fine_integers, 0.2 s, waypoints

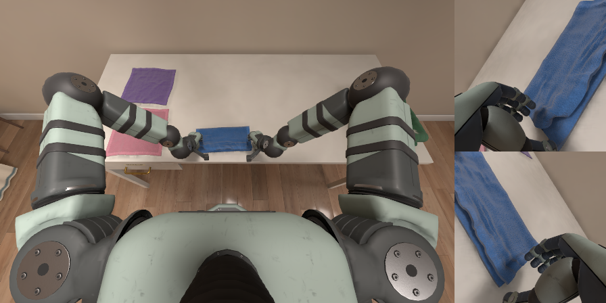R 451 -118 862, 4 2 -100, 96 28 4, 48, tips 12 9 105, 17 69 105, 3 70 105, -11 70 102. L 448 132 862, 2 0 -100, -99 15 -2, 48, tips 12 -9 104, 17 -70 106, 3 -70 105, -11 -70 102. Base. Head 0 66. Camera 114 0 1545, 41 0 -91, 0 -100 0
45111,-11788,86206,18669,25019,602,4809,1249,889,10461,1744,6948,10546,294,6969,10524,-1071,6988,10208,44758,13207,86156,-20325,23727,-189,4798,1244,-912,10428,1728,-6983,10552,323,-6958,10521,-1080,-6962,10204,0,0,0,-14,11504

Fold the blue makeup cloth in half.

45901,-13590,87337,16681,26458,425,4822,1252,887,10458,1712,6996,10550,291,6950,10520,-1064,6945,10177,45457,15109,87886,-20301,23832,-68,4810,1251,-922,10431,1718,-7025,10575,319,-6949,10517,-1076,-6968,10199,8,-17,3,-14,11501
